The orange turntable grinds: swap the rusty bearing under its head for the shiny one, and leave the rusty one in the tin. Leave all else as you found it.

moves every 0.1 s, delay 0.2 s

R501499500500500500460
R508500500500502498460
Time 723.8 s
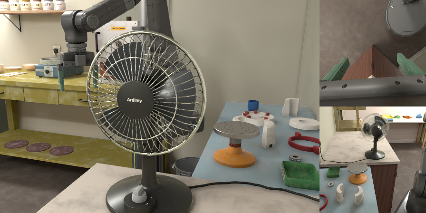C514 R428549524500600500585500552110e491443572

R518502499500504495460
R529503499499507491500
R538504498499509488460
R543505497500511486469
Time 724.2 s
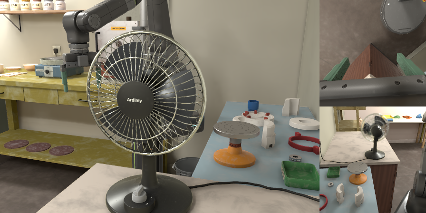C514 R433550523505600500588496548098e492442572

R544505496500511485500
R544504496499511485500
R545504497499511485500
R545504497499512485500
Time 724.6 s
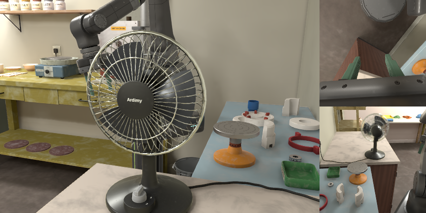C514 R451552522525597496591478534056e494442573

R544504496499512485500
R544504496499511485500
R544504496499511485500
R544503496499511485500
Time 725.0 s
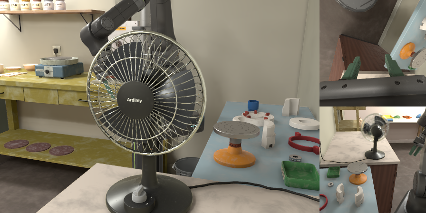C514 R470554520544589489589458518056e496441575

R544503496499511486500
R544503496499511486500
R543503496499512485500
R542503495499512485500
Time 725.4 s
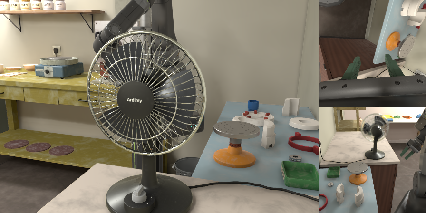C514 R489556518559578479580440505056e498441575

R542503495499511485500
R543503496499511485500
R542503495500512485500
R541503495500512486500
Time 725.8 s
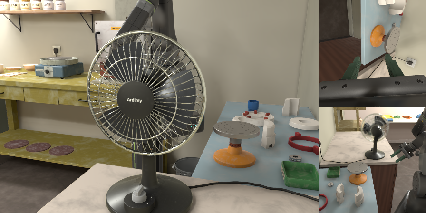C514 R507558516571563467565424493056e499441574

R541504495499511486500
R541503496498511485500
R540503495499511485500
R534503496499510488500
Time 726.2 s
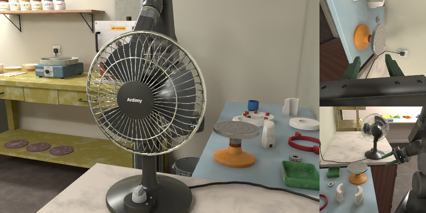C514 R525559513576547454545412484056e499442569

R526502497499508491500
R516501499500505494500
R507501500
hold
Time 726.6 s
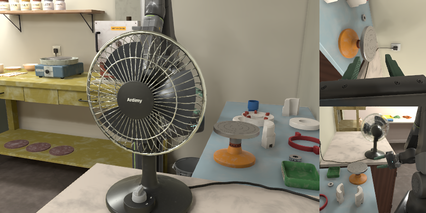C514 R539560511575534444528406480056e497446558

hold
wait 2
R501499501
R502499501
hold
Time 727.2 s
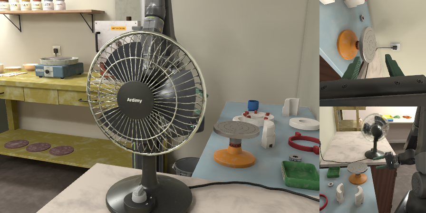C514 R539560511575533443526406480056e497447556

R501500501
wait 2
R502503500498500498500
R503508498496500496500
R505513494495501493500
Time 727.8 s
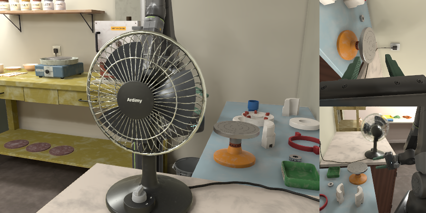C514 R540560511575533443526406480056e498447556

R507518492493501491500
R508522492492502490500
R509523491491502489500
R512520489492501489500
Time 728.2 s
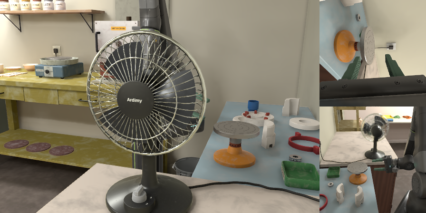C514 R542566509577521441517402487056e489459537

R516517487493501491478
R520511486495501494500
R522504484
R521499485
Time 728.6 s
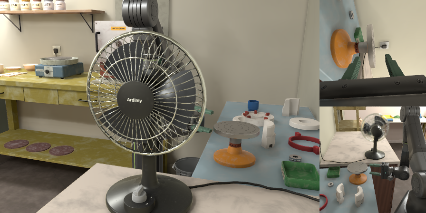C514 R547574504578502437502400499056e486484513

R519499486
R513499491
R506499497
hold
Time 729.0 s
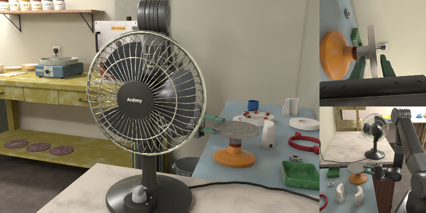C514 R555576498578499437499400500034e497486509

R500499501500500500466
hold
hold
hold
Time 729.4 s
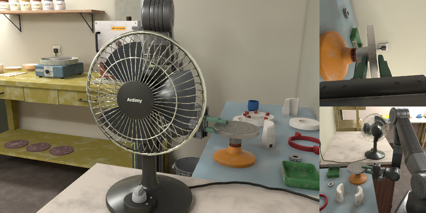C514 R557575496578499437499400500014e499486509

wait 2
R500490501
R500479501
R500469502
R499469501
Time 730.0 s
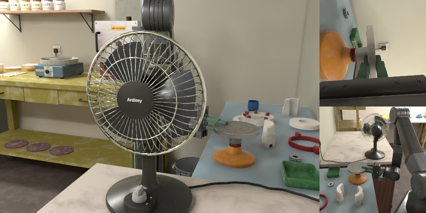C514 R557575495578501437500400499013e500483510

R493476494498504498500
R487487485498509498500
R480502476500512499500
R475513471501512500500
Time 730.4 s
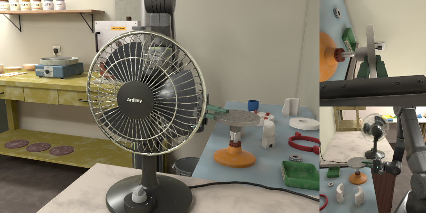C514 R556564494576502435501400498013e501470521

R474520470501511500500
R477525471501511501500
R480529475502510502500
R484530480502509502500
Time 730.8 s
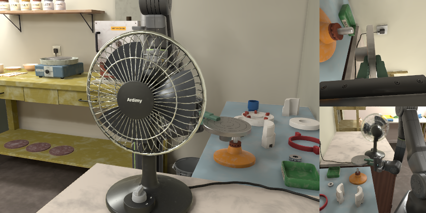C514 R546569482563505423502400495013e496473519

R489526487501507502500
R494519493500505502500
R498509498
hold
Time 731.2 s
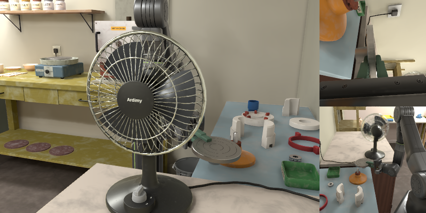C514 R539583473551513415506401489013e494483511

R501497502498500499500
hold
R500497502497500498500
R500496501
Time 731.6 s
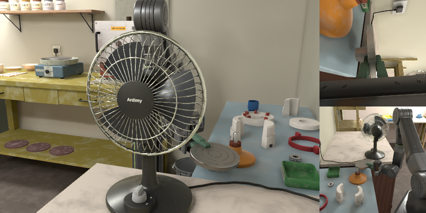C514 R538586472549514414507401488013e494486510

hold
hold
hold
hold
